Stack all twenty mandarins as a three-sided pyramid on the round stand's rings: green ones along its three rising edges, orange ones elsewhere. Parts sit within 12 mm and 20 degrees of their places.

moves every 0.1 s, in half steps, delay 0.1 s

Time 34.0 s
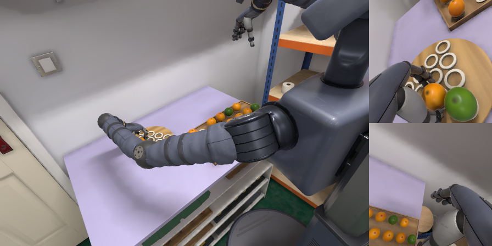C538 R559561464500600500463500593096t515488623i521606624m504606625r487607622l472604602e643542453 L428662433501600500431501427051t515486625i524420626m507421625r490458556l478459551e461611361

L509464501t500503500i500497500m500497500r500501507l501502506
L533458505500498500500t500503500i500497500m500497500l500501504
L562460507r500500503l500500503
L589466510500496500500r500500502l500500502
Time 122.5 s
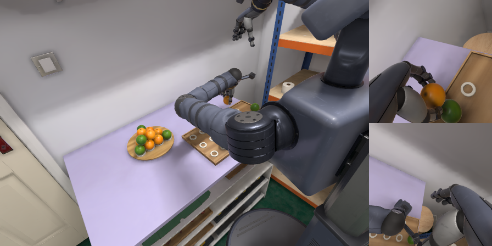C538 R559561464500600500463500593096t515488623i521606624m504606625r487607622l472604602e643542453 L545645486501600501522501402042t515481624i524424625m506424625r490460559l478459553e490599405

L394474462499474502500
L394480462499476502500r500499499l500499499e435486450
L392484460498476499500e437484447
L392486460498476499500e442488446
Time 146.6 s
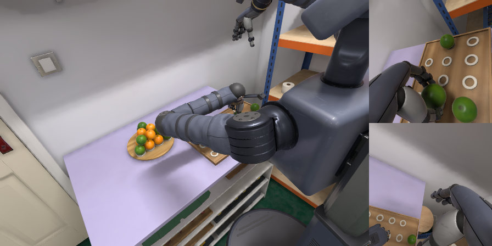C538 R559561464500600500463500593096t515488623i521606624m504606625r487607622l472604602e643542453 L553647450500600500473500404042t515482624i524425625m507424625r490460559l479460553e474604389

L390474497498506499500i499508499r500499499l500499498e438460423
L391476495498506499500e448464423
L390478497500504500500
L388478499500504500500r499499499
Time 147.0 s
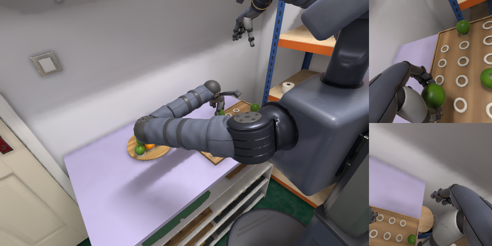C538 R559561464500600500463500593096t515488623i521606624m504606625r487607622l472604602e643542453 L527641449500600500469500405042t515482624i524425625m507424625r490459557l478459551e459595368

L388480496500506500500
L388480496500506500500
L388482496499506502500
L387484498499506502500
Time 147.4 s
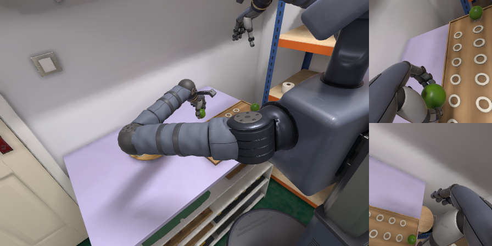C538 R559561464500600500463500593096t515488623i521606624m504606625r487607622l472604602e643542453 L502636448500600500465500406042t515482624i524425625m507424625r490458556l478458551e454591355

L387484498500506500500
L388486496500506500500e493488467
L388488496e495486478
L388490496499504502500
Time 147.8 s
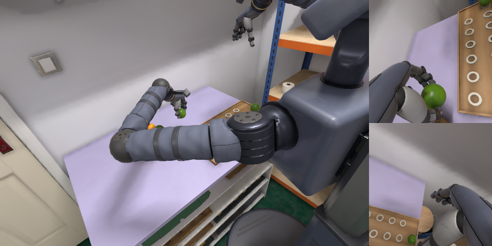C538 R559561464500600500463500593096t515488623i521606624m504606625r487607622l472604602e643542453 L481634448500600500461500408042t515482624i524425625m507424625r490458556l478458551e452589349

L387490498500506500500
L387492498500506500500
L388494496501506503500
L397498497501506503500
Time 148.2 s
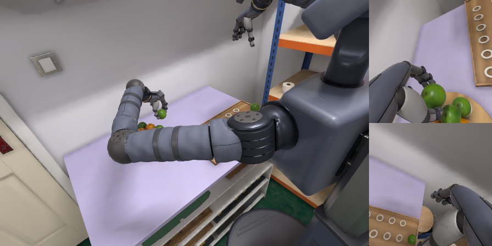C538 R559561464500600500463500593096t515488623i521606624m504606625r487607622l472604602e643542453 L454632447501600500458500409042t515482624i524425625m507424625r490458556l478458551e452589349

L407504496500506500500
L430510497500506500500
L452516500
L477512499
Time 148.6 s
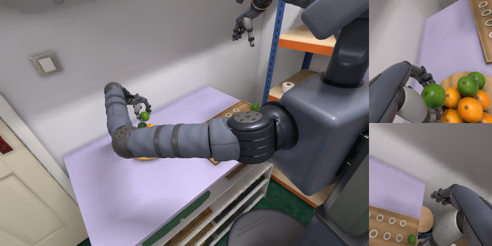C538 R559561464500600500463500593096t515488623i521606624m504606625r487607622l472604602e643542453 L436633446501600500454501411042t515482624i524425625m507424625r490458556l478458551e453590355

hold
hold
L500498500
hold
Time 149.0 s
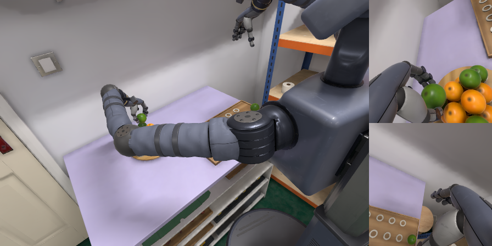C538 R559561464500600500463500593096t515488623i521606624m504606625r487607622l472604602e643542453 L434634446500600500454500411042t515482624i524425625m507424625r490458556l478458551e454590356

L500500500500502500500
hold
hold
L501518503e501502503
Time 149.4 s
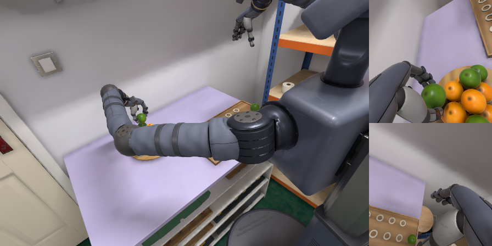C538 R559561464500600500463500593096t515488623i521606624m504606625r487607622l472604602e643542453 L434634446500600500453500412042t515482624i524425625m507424625r490458556l478458551e454590356

L501538506e502506504
L501540503
L500530500t500487498i500506499m499507498r500499500
L500518500t500496500i500502500m500502500
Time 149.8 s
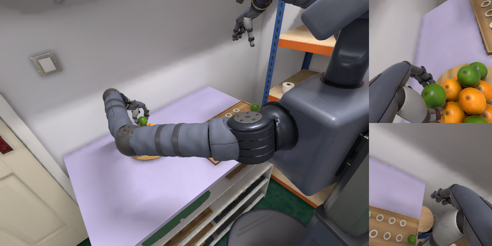C538 R559561464500600500463500593096t515488623i521606624m504606625r487607622l472604602e643542453 L434641447500600500453500412042t515482624i524425625m507424625r490458556l478458551e454592356

L500508500t500501500i500499500m500499500r500501500
Lt500502500i500498500m500498500r500501500
Lt500503500i500496500m500497500
L500498500t500503500i500496500m500496500
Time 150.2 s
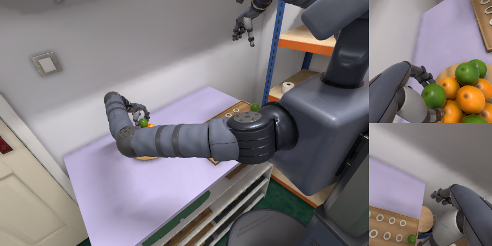C538 R559561464500600500463500593096t515488623i521606624m504606625r487607622l472604602e643542453 L434643447500600500453500412047t515485625i524423625m506422626r490458556l478458551e454592357

L500492500t500505500i500496500m500496500r500500503l500501504
L503478499t500503500r500501504l500501503
L512466496t500503500i500497500m500497500r500501507l501502506
L538468489499504502500t500503500i500496500m500497500l500500503
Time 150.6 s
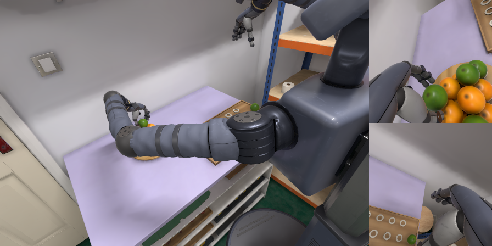C538 R559561464500600500463500593096t515488623i521606624m504606625r487607622l472604602e643542453 L434640447500600500453500412055t515489625i524419625m506418626r490459560l478459554e454591356

L567478482499508502500r500500504l500500503
L590490475500512500500r500500502l500500502
L601496473501514498500r500500502
L604502472501516498500
